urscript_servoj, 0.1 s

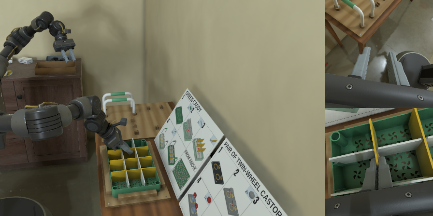R joints 118 52 -120 111 -60 -23 -27, 620 -394 848, 63 -11 -77, -17 -99 0, 2. L joints 123 62 -84 103 -72 42 -100, 493 288 1063, 20 -69 -69, -96 -27 0, 31. Torso joints 530. Base. Camera 290 -1487 1606, 36 82 -44, 92 -39 3
servoj([2.0681, 0.9147, -2.0971, 1.9355, -1.0539, -0.3999, -0.4626]) # right
rq_move(250) # right
servoj([2.1426, 1.0788, -1.4717, 1.7946, -1.2562, 0.7395, -1.7532]) # left
rq_move(183) # left
set_torso([0.530])
set_base([0.000, 0.000, 0.0000])

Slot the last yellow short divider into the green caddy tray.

servoj([2.0637, 0.9189, -2.0976, 1.9355, -1.0466, -0.4023, -0.4664]) # right
rq_move(255) # right
servoj([2.1424, 1.0772, -1.4723, 1.7926, -1.2565, 0.7394, -1.7539]) # left
set_base([0.000, 0.000, 0.0003])
